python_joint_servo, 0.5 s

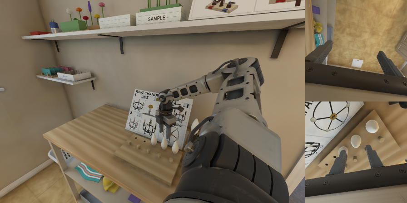R joints 27 110 -56 98 -74 62 111, 271 -569 971, 0 0 -100, -86 50 0, 47. L joints 149 14 -119 75 -34 98 -130, 398 66 1327, 0 0 -100, 0 100 0, 110. Torso joints 478. Base. Head -62 24. Camera 83 -82 1385, 43 -81 -41, -88 -47 0
right.servo_j([0.472, 1.915, -0.973, 1.710, -1.297, 1.077, 1.930])
right.gripper.move(0.047)
left.servo_j([2.604, 0.242, -2.078, 1.316, -0.586, 1.715, -2.264])
left.gripper.move(0.110)
torso.move(0.478)
base.move(0.000, 0.000, 0.000)
head.move(-1.083, 0.418)

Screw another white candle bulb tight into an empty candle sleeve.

right.servo_j([0.453, 1.877, -1.017, 1.686, -1.312, 1.009, 1.923])
